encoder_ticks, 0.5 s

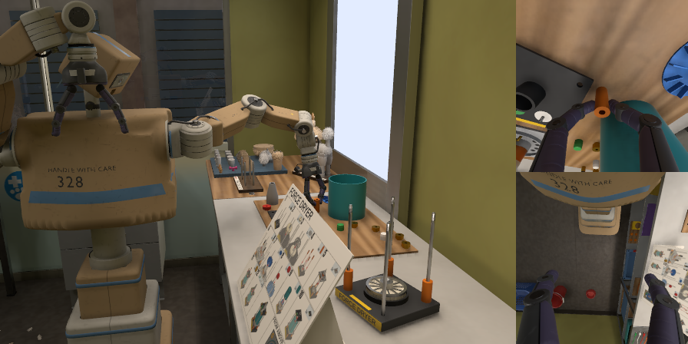R joints 153 -18 -125 47 51 109 -165, 280 45 426, 0 0 -100, 0 100 0, 126, tips 0 -74 146, 0 74 147. L joints 77 143 -111 61 -57 36 -43, -185 720 50, 21 13 -97, -52 86 0, 14, tips 0 16 145, 0 -15 146. Torso joints 433. Base. Camera 1307 258 576, -95 16 -26, 17 99 -2
3786,1844,622,2579,2632,3284,172,126,0,-74,146,0,74,147,2919,3678,785,2740,1401,2454,1562,14,0,16,145,0,-15,146,433,0,0,2048

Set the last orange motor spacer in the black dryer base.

3786,1844,622,2580,2633,3283,173,126,0,-74,146,0,74,147,2857,3694,831,2756,1377,2489,1569,0,0,-4,136,0,14,131,433,0,0,2048
